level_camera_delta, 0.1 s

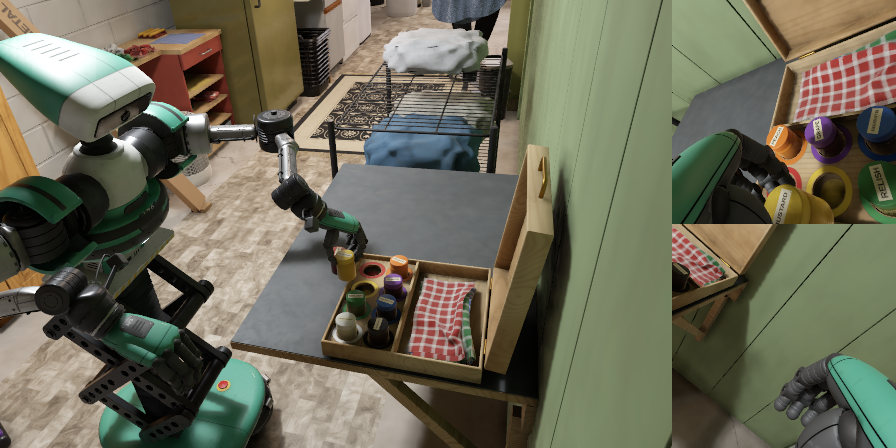R -307 636 562, 14 99 -2, 97 -14 -19, 35, tips 15 22 124, 21 71 125, 4 72 125, -13 72 122, -27 73 109. L -31 716 951, 1 100 1, -96 1 -27, 37, tips 15 -16 125, 21 -67 125, 4 -67 126, -13 -61 122, -28 -63 109. Base. Camera 837, -4 55 84, 100 8 0

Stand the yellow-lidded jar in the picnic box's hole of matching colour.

R500500500500500500500t500500500i500500500r500499500l500500500 L530506494500491499485t500484498i500508498m500506498r500500500l500500500 B500500500
